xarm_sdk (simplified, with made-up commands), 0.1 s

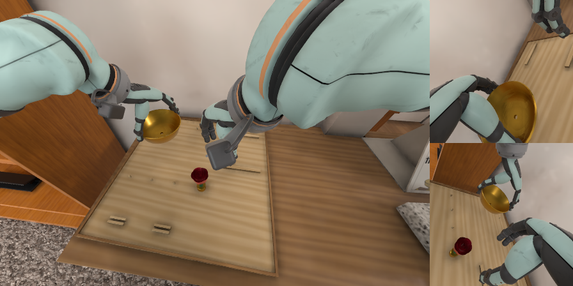R 507 -8 155, 0 -1 -100, 86 52 -1, 54, tips 13 6 105, 20 73 106, 6 73 105. L 602 131 130, 2 -1 -100, -83 55 -2, 81, tips 14 16 100, 18 -95 101, 4 -91 104. Base. Head 0 21. Camera 316 0 373, 68 0 -73, 0 -100 0
right.set_servo_cartesian([507.3, -8.2, 155.0, -179.7, 0.5, 121.2])
right.set_gripper_position(572)
right.move_thumb(12.7, 5.8, 104.7)
right.move_index(19.8, 72.5, 105.6)
right.move_middle(5.6, 72.7, 105.0)
left.set_servo_cartesian([602.0, 130.6, 130.0, -178.9, 0.1, -123.5])
left.set_gripper_position(850)
left.move_thumb(13.5, 15.7, 100.5)
left.move_index(18.0, -95.4, 101.0)
left.move_middle(3.7, -91.1, 104.4)
base.move(0.0, 0.0, 0.0)
head.move(-0.1, 21.4)

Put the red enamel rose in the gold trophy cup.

right.set_servo_cartesian([503.5, 24.6, 120.4, -180.1, 0.2, 121.1])
right.set_gripper_position(574)
right.move_thumb(12.8, 6.0, 104.7)
right.move_index(19.8, 72.2, 105.6)
right.move_middle(5.5, 72.4, 105.0)
left.set_servo_cartesian([602.1, 131.1, 130.4, -178.9, 0.1, -123.5])
left.move_thumb(11.6, 4.7, 103.5)
left.move_index(17.7, -82.5, 105.2)
left.move_middle(3.7, -84.8, 105.5)
base.move(0.0, 0.2, 0.0)
